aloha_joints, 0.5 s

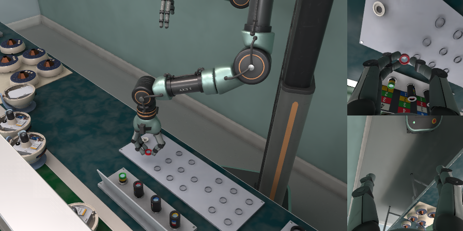R joints 6 0 109 0 -115 -90, 432 -238 266, 0 0 -100, 0 100 0, 126, tips 0 -75 146, 12 74 147, -12 74 147. L joints -9 19 82 20 -74 -11, 347 369 58, 0 0 -100, -99 14 1, 17, tips 0 18 145, 12 -17 146, -12 -16 146. Torso joints 931. Base. Camera 61 1229 893, 18 -77 -61, -97 -23 1
[-0.154, 0.336, 1.428, 0.342, -1.286, -0.184, 0.14, 0.000, 0.018, 0.145, 0.012, -0.017, 0.146, -0.012, -0.016, 0.146, 0.099, 0.000, 1.899, -0.002, -1.999, -1.572, 1.00, 0.000, -0.075, 0.146, 0.012, 0.074, 0.147, -0.012, 0.074, 0.147, 0.931, 0.000, 0.000, 0.000]

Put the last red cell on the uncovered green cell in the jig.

[0.094, 0.479, 1.042, 0.511, -1.199, -0.387, 0.02, 0.000, 0.015, 0.144, 0.012, -0.015, 0.146, -0.012, -0.015, 0.146, 0.097, 0.000, 1.903, -0.001, -2.000, -1.572, 1.00, 0.000, -0.075, 0.146, 0.012, 0.074, 0.147, -0.012, 0.074, 0.147, 0.931, 0.000, 0.000, 0.000]
